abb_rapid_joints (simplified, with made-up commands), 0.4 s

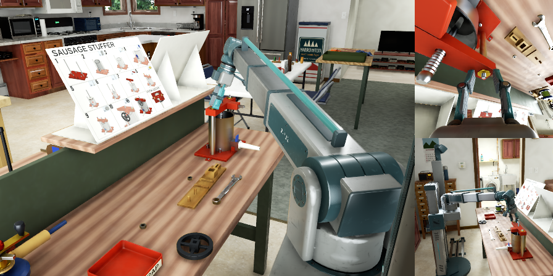R joints 55 99 188 188 21 -101 -92, 584 -622 231, 27 23 -94, -65 76 0, 38. Torso joints 637. Base. Camera 48 573 603, 40 -84 -37, -90 -43 0
MoveAbsJ [54.9,99.4,188.3,187.9,20.9,-100.9,-91.8], v10, fine, tool0;
g_MoveTo 37.5;
Set_torso [636.7];
Set_base [0.0,0.0,0.0];

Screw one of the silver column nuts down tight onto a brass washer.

MoveAbsJ [53.8,102.4,179.4,179.0,18.1,-103.4,-92.4], v100, fine, tool0;
g_MoveTo 34.6;
